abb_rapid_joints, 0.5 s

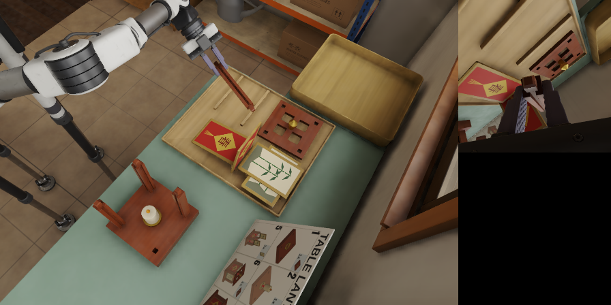R joints -46 110 -110 82 -110 89 -39, 452 629 154, 69 20 -70, 8 94 34, 21. Torso joints 641. Base. Camera 960 225 875, -33 31 -89, 62 78 4
MoveAbsJ [-46.3,110.3,-110.4,82.1,-109.8,89.4,-39.2], vmax, fine, tool0;
g_MoveTo 21.5;
Set_torso [641.5];
Set_base [0.0,0.0,0.0];

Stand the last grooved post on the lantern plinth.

MoveAbsJ [-32.5,113.1,-99.6,97.2,-110.3,96.8,-17.5], vmax, fine, tool0;
g_MoveTo 0.0;
Set_base [-0.1,0.0,0.0];
